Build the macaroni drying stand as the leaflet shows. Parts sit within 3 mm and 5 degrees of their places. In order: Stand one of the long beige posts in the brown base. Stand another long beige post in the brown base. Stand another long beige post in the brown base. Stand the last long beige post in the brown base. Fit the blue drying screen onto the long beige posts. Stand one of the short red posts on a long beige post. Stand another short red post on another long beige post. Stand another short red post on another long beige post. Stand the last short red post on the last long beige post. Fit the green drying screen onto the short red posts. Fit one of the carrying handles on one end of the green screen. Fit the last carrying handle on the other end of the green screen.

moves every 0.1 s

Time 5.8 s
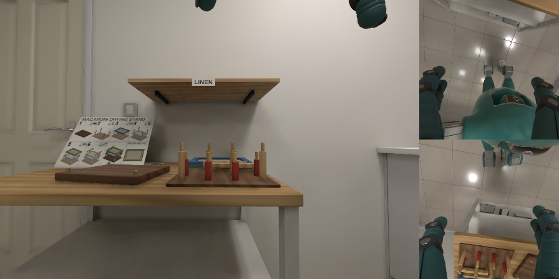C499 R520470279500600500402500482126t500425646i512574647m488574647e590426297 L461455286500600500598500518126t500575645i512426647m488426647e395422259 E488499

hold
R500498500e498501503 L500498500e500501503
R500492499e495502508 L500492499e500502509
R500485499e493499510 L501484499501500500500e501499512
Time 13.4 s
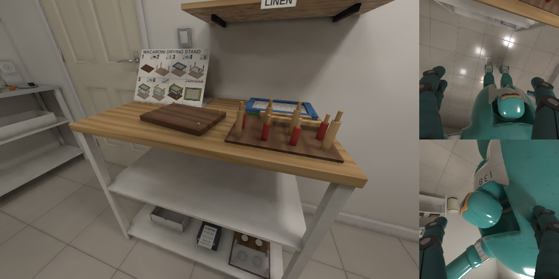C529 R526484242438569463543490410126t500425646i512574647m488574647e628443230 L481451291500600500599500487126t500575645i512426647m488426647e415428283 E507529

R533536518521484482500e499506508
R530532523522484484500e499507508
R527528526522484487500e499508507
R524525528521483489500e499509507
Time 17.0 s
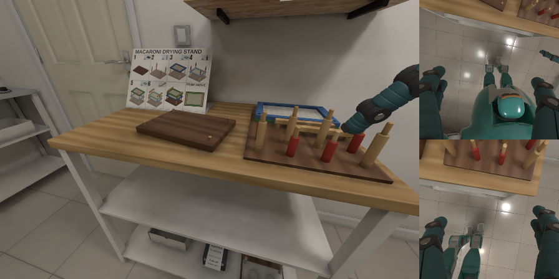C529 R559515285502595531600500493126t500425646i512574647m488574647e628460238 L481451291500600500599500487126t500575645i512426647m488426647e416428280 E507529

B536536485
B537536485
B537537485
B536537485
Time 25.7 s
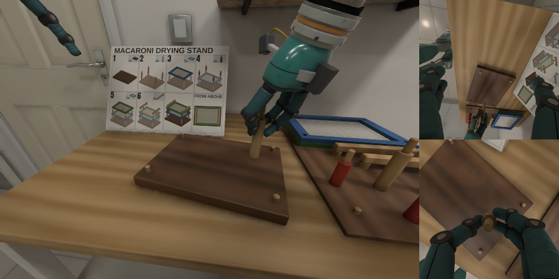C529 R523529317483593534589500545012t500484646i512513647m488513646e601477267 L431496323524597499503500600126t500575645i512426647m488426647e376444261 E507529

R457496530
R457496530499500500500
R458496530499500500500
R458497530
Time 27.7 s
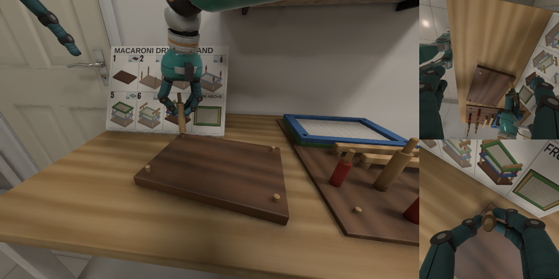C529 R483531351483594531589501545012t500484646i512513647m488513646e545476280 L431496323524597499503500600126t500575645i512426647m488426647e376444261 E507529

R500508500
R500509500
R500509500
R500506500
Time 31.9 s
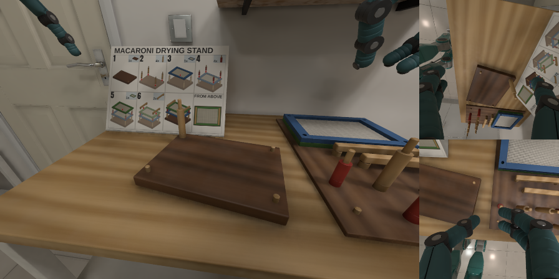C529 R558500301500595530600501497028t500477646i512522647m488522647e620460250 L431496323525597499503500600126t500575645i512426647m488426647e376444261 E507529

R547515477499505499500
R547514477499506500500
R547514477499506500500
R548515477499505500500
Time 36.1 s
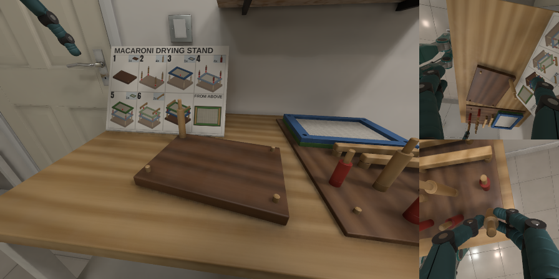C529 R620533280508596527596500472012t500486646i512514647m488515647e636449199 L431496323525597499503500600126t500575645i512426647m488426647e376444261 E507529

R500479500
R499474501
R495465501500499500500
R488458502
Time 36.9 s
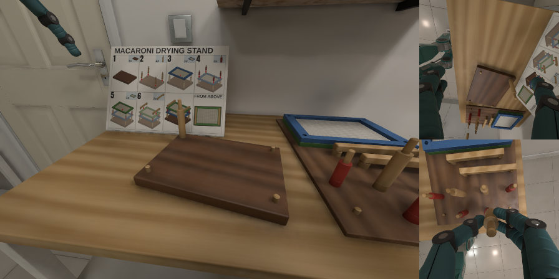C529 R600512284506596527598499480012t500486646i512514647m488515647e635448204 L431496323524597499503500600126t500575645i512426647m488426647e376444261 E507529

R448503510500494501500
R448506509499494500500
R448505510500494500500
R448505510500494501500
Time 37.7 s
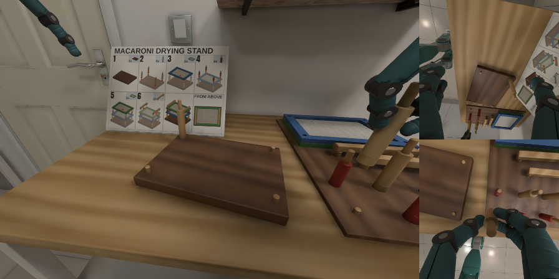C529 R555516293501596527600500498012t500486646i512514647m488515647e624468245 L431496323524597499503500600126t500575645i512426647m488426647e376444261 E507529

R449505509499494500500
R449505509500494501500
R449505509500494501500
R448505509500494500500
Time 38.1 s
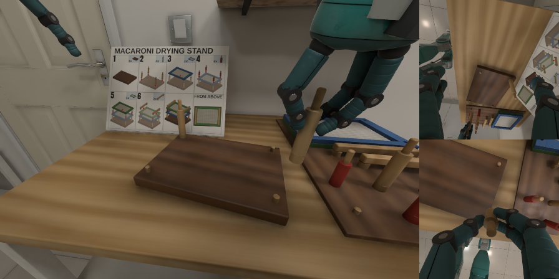C529 R532519298498597526600500506012t500486646i512514647m488515647e607474263 L431496323524597499503500600126t500575645i512426647m488426647e376444261 E507529

R448505509500494500500
R449505509500494500500
R449505509500494501500
R449505509500494501500
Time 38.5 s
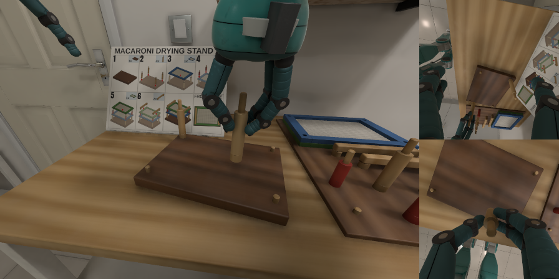C529 R510521302496597525599500515012t500486646i512514647m488515647e587475275 L431496323524597499503500600126t500575645i512426647m488426647e376444261 E507529

R449505509500494500500
R449505509500494500500
R449505509500494501500
R450505509500494501500
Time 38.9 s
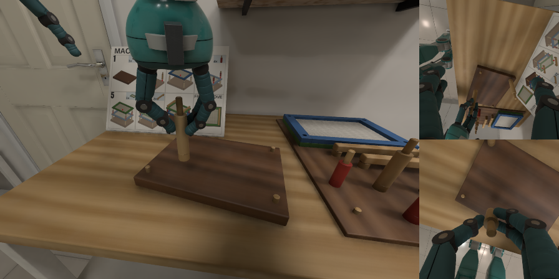C529 R490523306494597524597500523012t500486646i512514647m488515647e566476280 L431496323524597499503500600126t500575645i512426647m488426647e376444261 E507529

R453506509501494500500
R458508507501495500500
R470510505500497501500
R482509504500498501500
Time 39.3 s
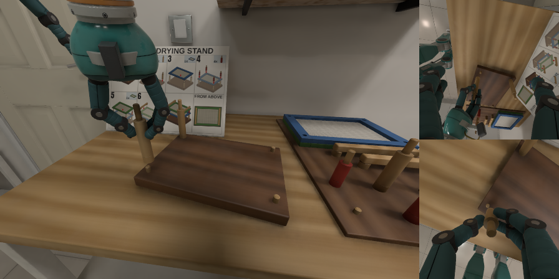C529 R471527310492597524595500530012t500486646i512514647m488515647e549476280 L431496323524597499503500600126t500575645i512426647m488426647e376444261 E507529

R492505502
hold
hold
hold
hold
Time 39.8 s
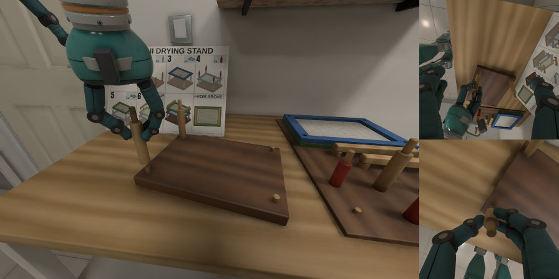C529 R470528310492597524595500531012t500486646i512514647m488515647e547476280 L431496323525597499503500600126t500575645i512426647m488426647e376444261 E507529

R500503502499500499500
R499505504
R498506504499500499500
R499506504499500499500
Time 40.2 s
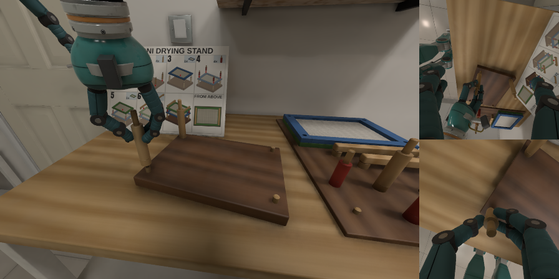C529 R469530312493597522595499531012t500486646i512514647m488515647e545477280 L431496323524597499503500600126t500575645i512426647m488426647e376444261 E507529

R500506502499500499500
R500506501
R499507500
R499508500
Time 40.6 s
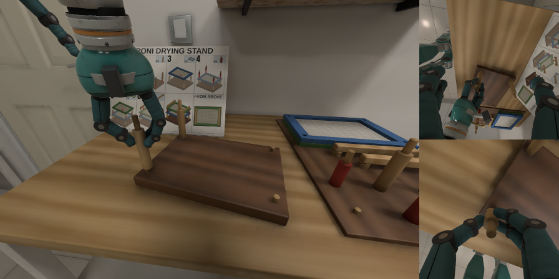C529 R469533312494597522595499531011t500486646i512514647m488515647e544478279 L431496323524597499503500600126t500575645i512426647m488426647e376444261 E507529

R500509500
R500510500
R500507501
Ri500496500m500495499
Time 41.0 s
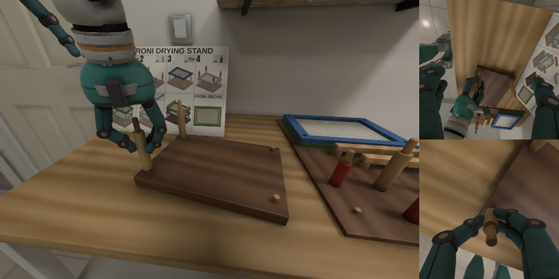C529 R469536313494597522595499531011t500486646i512514647m488515647e544479279 L431496323524597499503500600126t500575645i512426647m488426647e376444261 E507529

R500501500
hold
hold
hold
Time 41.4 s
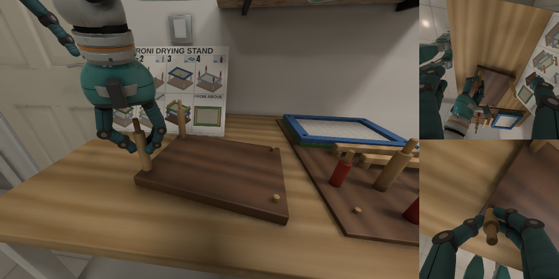C529 R469536312494597522595499531011t500486646i512514647m488514647e544480279 L431496323524597499503500600126t500575645i512426647m488426647e376444261 E507529

R500496500
R500493500
R500491500
R501492500
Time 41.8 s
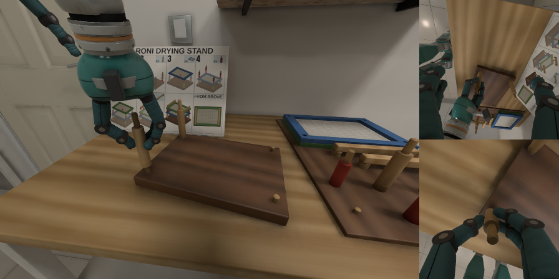C529 R469533312494597522595499531011t500486646i512514648m488514647e544478279 L431496323525597499503500600126t500575645i512426647m488426647e376444261 E507529

R501492500
R500492500
hold
hold
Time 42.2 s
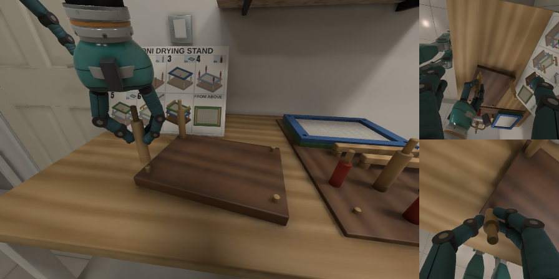C529 R469530312494597522595499531011t500486646i512514648m488514647e544477279 L431496323525597499503500600126t500575645i512426647m488426647e376444261 E507529

hold
R500503501
R499505501499500499500
R499506500
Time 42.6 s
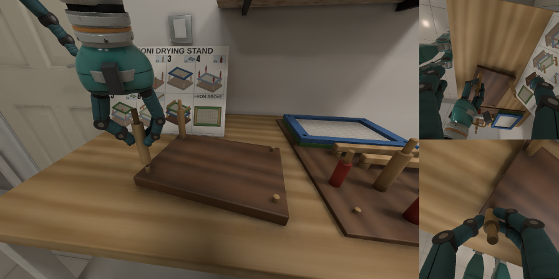C529 R469532313495598521595499531011t500486646i512514648m488514647e544477279 L431496323524597499503500600126t500575645i512426647m488426647e376444261 E507529

R500505500500500499500
R500505501
R500506501
R500507500
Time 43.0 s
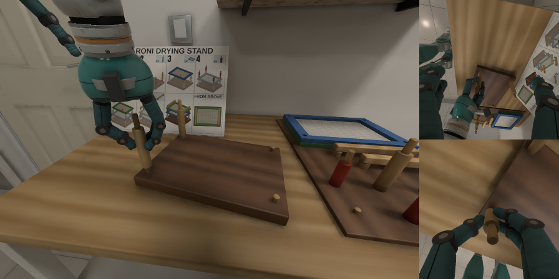C529 R469534313495598521595498531011t500486646i512514648m488514647e543478279 L431496323524597499503500600126t500575645i512426647m488426647e376444261 E507529

R500508500
R500509500
R500509500
R500506500
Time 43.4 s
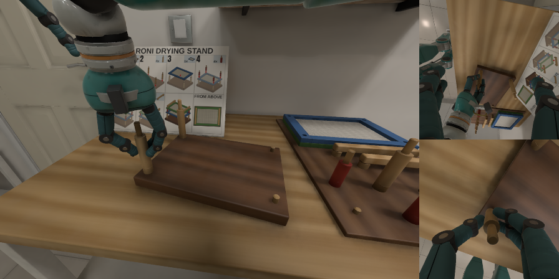C529 R469538313495598521595498531011t500486646i512514648m488514647e543480279 L431496323524597499503500600126t500575645i512426647m488426647e376444261 E507529

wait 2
Rt500504499i500497499m500496499
Rt500501500i500499500m500499500
Rt500499500i500501500m500501500
Rt500498500i500502500m500502500
Rt500497500i500504500m500504500
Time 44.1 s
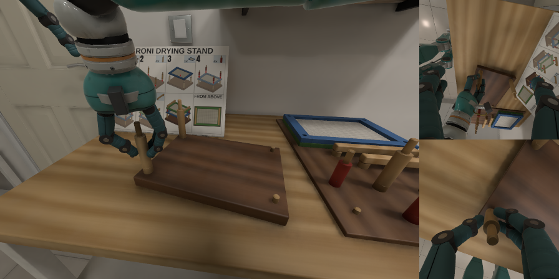C529 R469538313495598521595498531014t500484646i512515648m488516647e543480279 L431496323524597499503500600126t500575645i512426647m488426647e376444261 E507529

Rt500496500i500505500m500505500
Rt500493499i500508499m500507499
Ri500505499m500504499
hold
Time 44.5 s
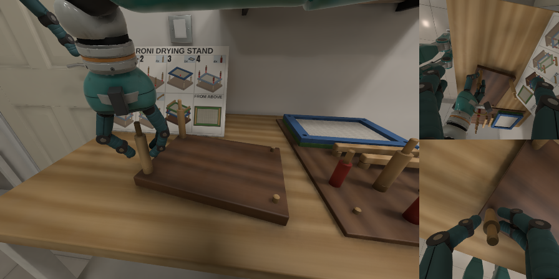C529 R469538313495598521595498531026t500478645i512521647m488521646e543480279 L431496323525597499503500600126t500575645i512426647m488426647e376444261 E507529

hold
R500498500
R500488500
R500476500
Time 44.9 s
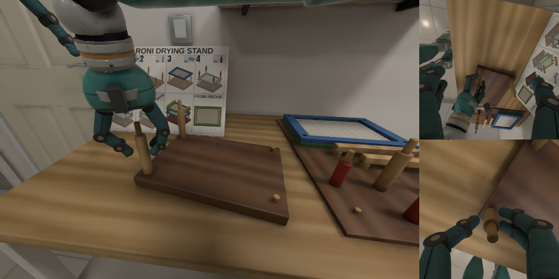C529 R469536313495598521595498531028t500477645i512522647m488522646e543479279 L431496323525597499503500600126t500575645i512426647m488426647e376444261 E507529

R501463501
R503453501
R505449500e502475503
R508449499
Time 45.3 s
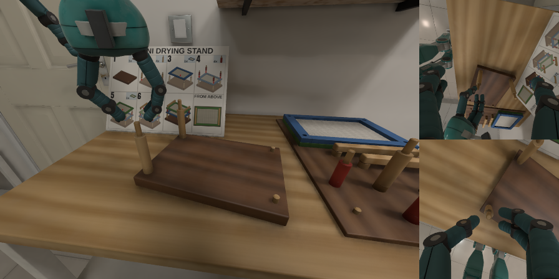C529 R470520313495598521595498531028t500477645i512522647m488522646e544469280 L431496323525597499503500600126t500575645i512426647m488426647e376444261 E507529

R514450499500501500500
R520452499500502500500
R531462498500503500500
R540473497500503500500e538480500
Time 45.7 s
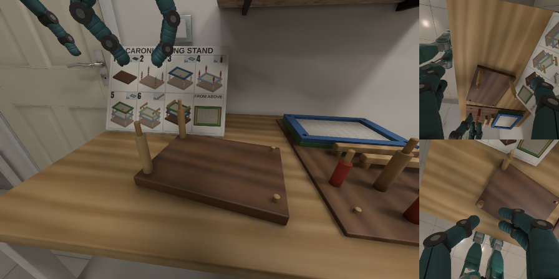C529 R480497312495597522596498528028t500477645i512522647m488522646e552458281 L431496323525597499503500600126t500575645i512426647m488426647e376444261 E507529

R547488497500503500500e546487498
R551500497501504500500
R552508496500504500500
R551510496500504500500
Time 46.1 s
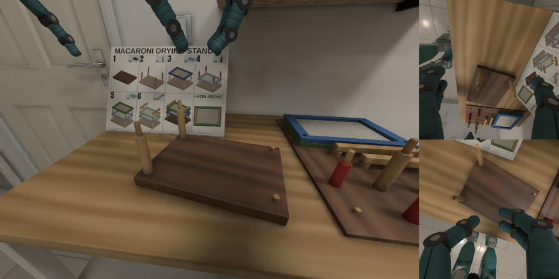C529 R501495310496597523597498523028t500477645i512522647m488522646e573457279 L431496323525597499503500600126t500575645i512426647m488426647e376444261 E507529

R551510497500504500500
R552509497500504500500
R552509496501504500500
R551509496501504500500
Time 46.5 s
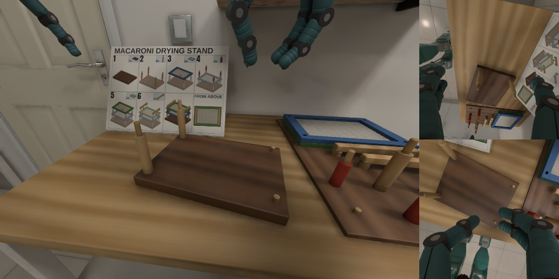C529 R524499308497597525599499517028t500477645i512522647m488522646e594461271 L431496323525597499503500600126t500575645i512426647m488426647e376444261 E507529

R551510496500504500500
R552510496500504500500
R552509496501504500500
R552509496501504500500
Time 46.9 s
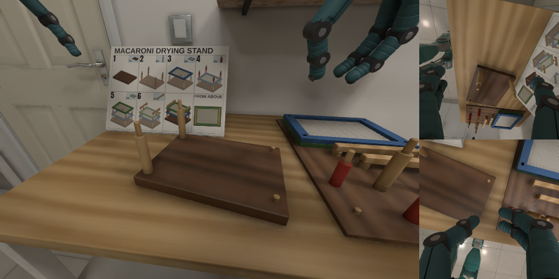C529 R547504306498597526599499511028t500477645i512522647m488522646e613463258 L431496323525597499503500600126t500575645i512426647m488426647e376444261 E507529

R552510496500504500500
R551511497500504501500
R550513497501504501500e527504461
R548517496501503500500
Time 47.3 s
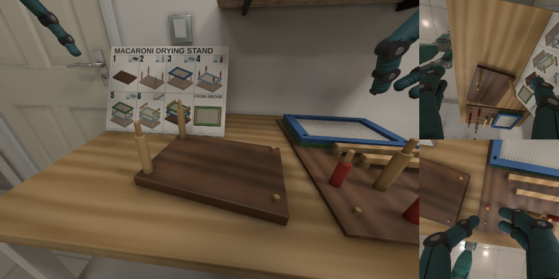C529 R569508304498596527600500505028t500477645i512522647m488522646e626464241 L431496323525597499503500600126t500575645i512426647m488426647e376444261 E507529

R541523496501503500500
R532527498
R519526499500502499500
R508521499
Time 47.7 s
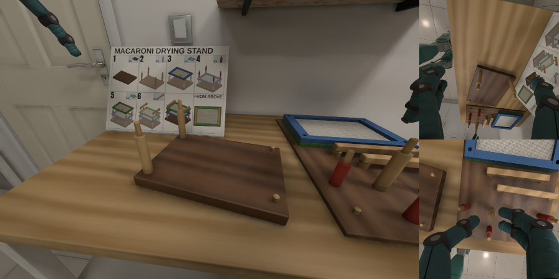C529 R583518302499596528600500502028t500477645i512522647m488522646e632466230 L431496323525597499503500600126t500575645i512426647m488426647e376444261 E507529

R502511500500500500500
R500503500
hold
hold
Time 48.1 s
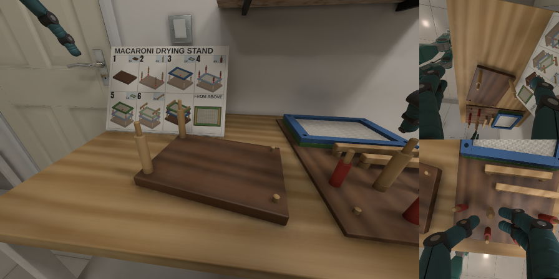C529 R584522302499596528600500502028t500477645i512522647m488522646e632467230 L431496323525597499503500600126t500575645i512426647m488426647e376444261 E507529

R499510500
R499522501
R500531500
R501533500
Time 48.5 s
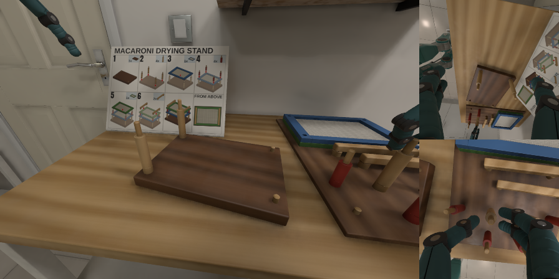C529 R584532302500596527600500502028t500477645i512522647m488522646e632471230 L431496323524597499503500600126t500575645i512426647m488426647e376444261 E507529

R500529500
R500520500
R500509500
R500503500
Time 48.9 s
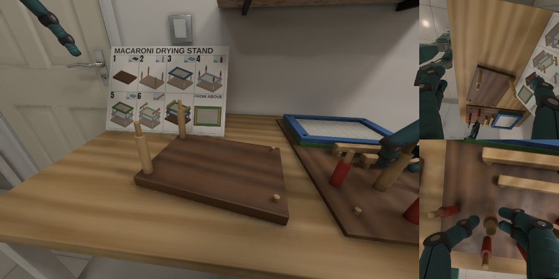C529 R584539302499596528600500502028t500477645i512522647m488522646e632476230 L431496323524597499503500600126t500575645i512426647m488426647e376444261 E507529

hold
hold
Rt500503500i500495499m500497500
Rt500504500i500494499m500496500
Rt500504500i500495500
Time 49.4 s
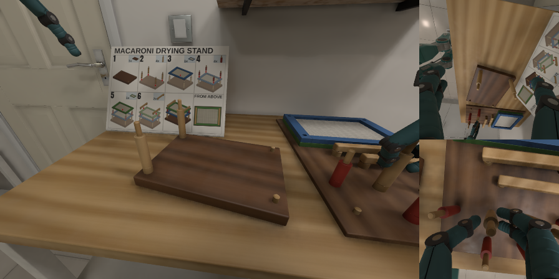C529 R584539303499596528600500502022t500480645i512518646m488519646e631476230 L431496323525597499503500600126t500575645i512426647m488426647e376444261 E507529

Rt500504500i500496500m500496500
Rt500504500i500496500m500496500
Rt500504500i500495500m500496500
Rt500504500i500496500m500496500
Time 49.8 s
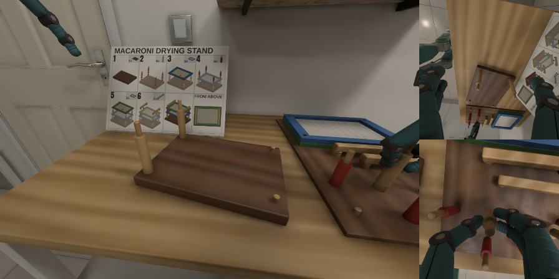C529 R584539303499596528600500502014t500484645i512514646m488515646e631476230 L431496323525597499503500600126t500575645i512426647m488426647e376444261 E507529

Rt500502500i500496500m500496500
Ri500499500m500499500
Rt500504498i500497499m500498499
R500499500
R500494500t500505499i500496499m500496499
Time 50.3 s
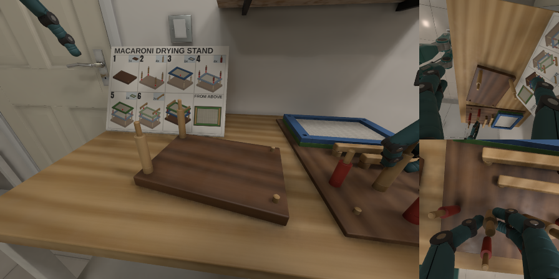C529 R584539303499596527600500502013t500485645i512513647m488515646e632476230 L431496323524597499503500600126t500575645i512426647m488426647e376444261 E507529

R500487500
R500483500t500504499
R498482501
R492479504
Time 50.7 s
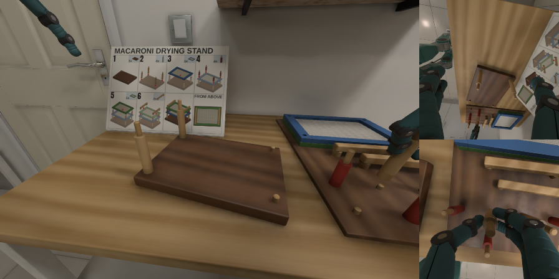C529 R583531303500596528600500502012t500485646i512513647m488514647e632473230 L431496323524597499503500600126t500575645i512426647m488426647e376444261 E507529

R484477509
R471481517
R460488523499500500500
R455492525
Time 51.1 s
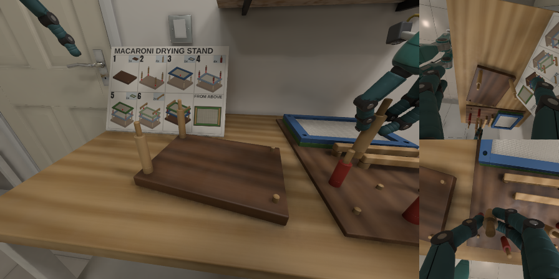C529 R569524311499596527600500502012t500485646i512513647m488514647e625474242 L431496323524597499503500600126t500575645i512426647m488426647e376444261 E507529

R454494525499500500500
R454496525
R455499524
R458503522499500500500
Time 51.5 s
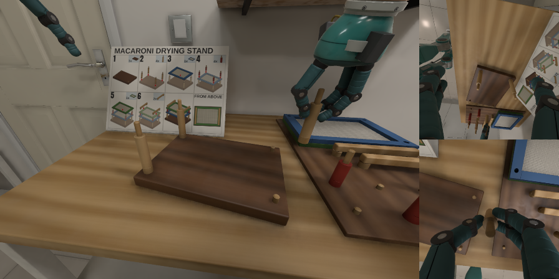C529 R550523322499597526600500502012t500485646i512513647m488514647e610477260 L431496323524597499503500600126t500575645i512426647m488426647e376444261 E507529

R464507520
R476511513
R488513507
R496509502
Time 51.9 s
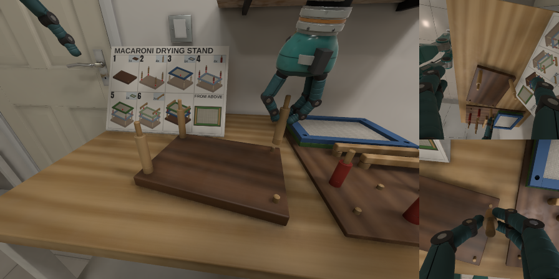C529 R541528327500597525600500501012t500485646i512513647m488514647e599479268 L431496323524597499503500600126t500575645i512426647m488426647e376444261 E507529

hold
hold
hold
R501502504
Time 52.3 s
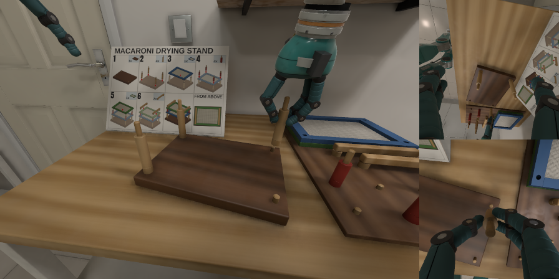C529 R541528327499597525600500502012t500485646i512513647m488514647e599480268 L431496323525597499503500600126t500575645i512426647m488426647e376444261 E507529

R501505508500500499500
R501506508
R501505507
R501505504
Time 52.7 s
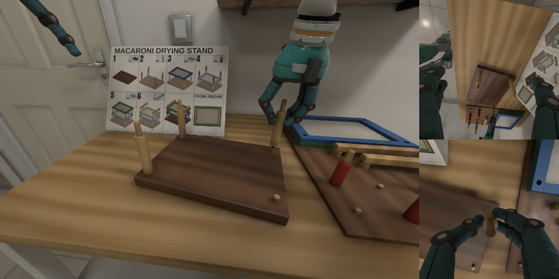C529 R541530331500597525600499502012t500485646i512513647m488514647e598480268 L431496323524597499503500600126t500575645i512426647m488426647e376444261 E507529

R500506502
R500507501
R500508500
R500509499
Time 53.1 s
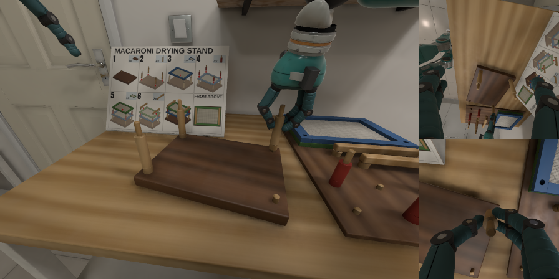C529 R541533331500597525600499501012t500485646i512513647m488514647e597482268 L431496323524597499503500600126t500575645i512426647m488426647e376444261 E507529

R500509499
R500506500
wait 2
Rt500503499i500497499m500498499
Rt500501500i500499500m500499500
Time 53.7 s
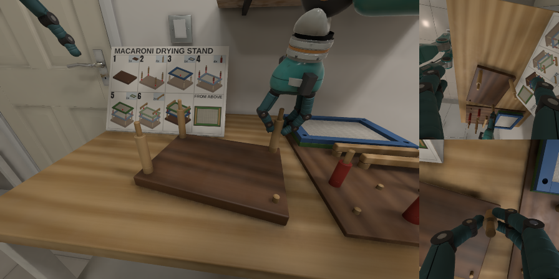C529 R541535331500597525600499502012t500485646i512513647m488514647e597483268 L431496323525597499503500600126t500575645i512426647m488426647e376444261 E507529

Rt500499500i500501500m500501500
Rt500498500i500502500m500502500
R500501500t500497500i500504500m500504500
Rt500496500i500505500m500505500
Rt500494500i500508500m500506500
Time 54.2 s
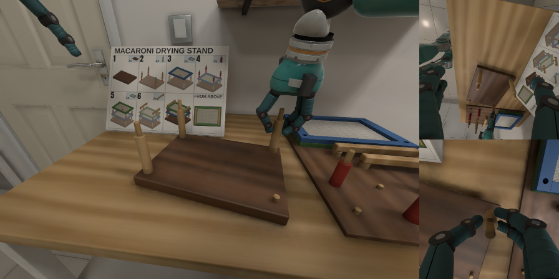C529 R541536331500597525600499501019t500481646i512516647m488518647e597483268 L431496323524597499503500600126t500575645i512426647m488426647e376444261 E507529

hold
hold
Rt500499500i500501500
R500498500
